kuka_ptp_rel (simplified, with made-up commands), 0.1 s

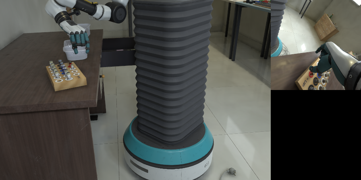R joints 27 6 90 56 -108 -77, 481 -123 830, 5 18 -98, -10 98 18, 38, tips 15 10 125, 15 83 126, 7 43 74, -10 40 66, -21 39 60. Torso joints 343. Base. Camera 1106 797 1141, -65 -63 -42, -68 73 -3

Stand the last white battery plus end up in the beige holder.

PTP_REL {A1 -4.14, A2 1.14, A3 4.90, A4 -1.04, A5 -0.63, A6 3.98}
GRIP(37.6)
